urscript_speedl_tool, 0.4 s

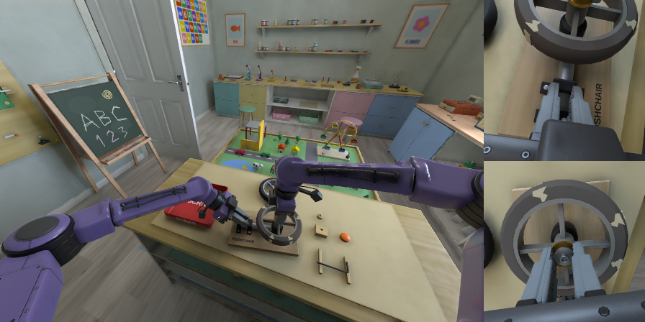R 130 485 331, 0 100 0, -5 0 -100, 22. L 10 535 349, 72 68 -10, -15 1 -99, 15. Base. Camera 602, 0 60 80, 100 0 0

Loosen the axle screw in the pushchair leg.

speedl(in_tool([0.000, -0.002, -0.001, 0.00, 0.00, -1.97]), a=5) # right
rq_move(254) # right
speedl(in_tool([0.000, 0.000, 0.000, 0.00, 0.00, 0.00]), a=5) # left
rq_move(216) # left
set_base([0.000, 0.000, 0.000])
